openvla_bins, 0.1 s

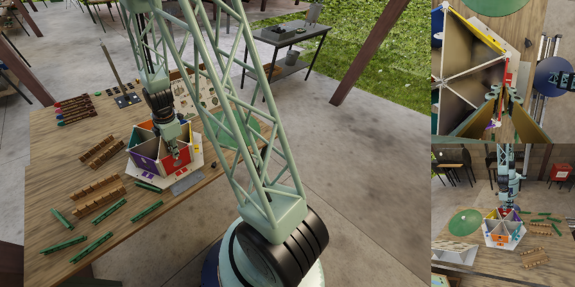R -211 51 857, -1 66 75, 60 60 -53, 4. Base. Camera 848, 0 -67 -74

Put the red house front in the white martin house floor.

128 128 128 128 128 128 23 128 128 128
